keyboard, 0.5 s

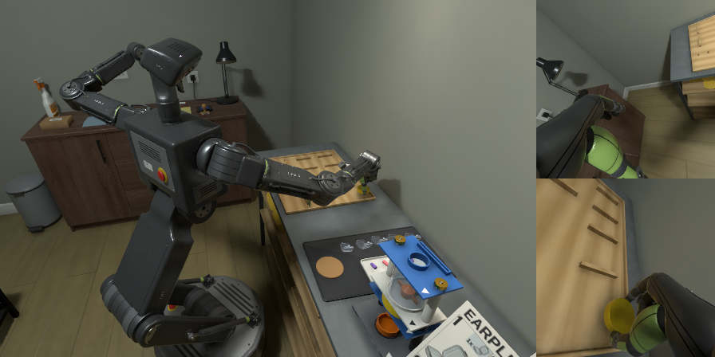R 399 778 1096, 14 99 -4, 22 0 98, 29, tips 15 17 124, 15 78 125, 6 44 63, -10 41 57, -21 40 51. L -458 431 1397, 0 100 0, -67 0 -74, 96, tips 15 12 123, 21 -106 124, 4 -106 125, -13 -107 122, -28 -104 102. Base. Camera 815, -1 55 84, 100 3 0

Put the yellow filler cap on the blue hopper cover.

R> d1 r7 w1 x15 thumb -1 -1 1 little 0 1 -1
